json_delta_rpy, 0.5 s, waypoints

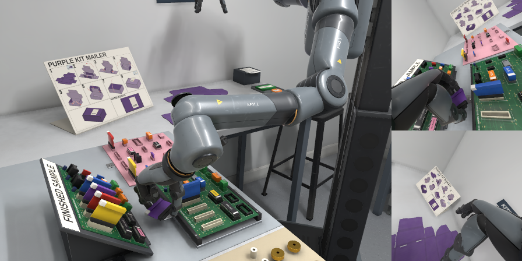R 508 -196 1239, 0 0 -100, 100 0 0, 96, tips 17 -13 122, 29 106 123, 6 107 125, -18 107 121. L 395 671 900, 1 -6 -100, -96 28 -3, 43, tips 16 -17 124, 26 -77 125, 6 -77 124, -13 -41 57. Base. Camera 159 1225 1342, 26 -88 -41, -96 -28 0

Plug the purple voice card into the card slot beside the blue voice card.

{"right": {"position": {"x": -0.1, "y": -0.2, "z": 0.0}}, "left": {"position": {"x": -73.2, "y": -3.3, "z": 30.8}, "rotation": {"roll": 3.0, "pitch": -3.1, "yaw": -17.4}, "grip": 0.30, "thumb": {"thumb_x": 1.3, "thumb_y": -13.6, "thumb_z": -2.0}, "index": {"index_x": -0.9, "index_y": 6.6, "index_z": -0.7}, "middle": {"middle_x": 0.0, "middle_y": 5.5, "middle_z": -1.0}, "ring": {"ring_x": 0.1, "ring_y": -0.1, "ring_z": -0.2}}}
